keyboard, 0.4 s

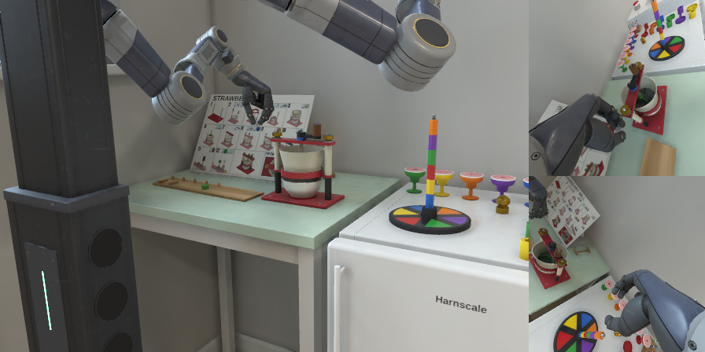R 327 15 1105, 0 100 0, 13 0 99, 40, tips 15 19 124, 24 75 125, 7 74 125, -10 40 66, -21 39 59. L -23 150 1332, -1 100 0, -99 -1 -17, 6, tips 15 -35 125, 23 -54 125, 6 -59 126, -10 -42 57, -22 -41 52. Base. Camera 1218, -1 23 97, 100 3 0

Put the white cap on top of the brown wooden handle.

L> d64 r36 s33 e15 x6
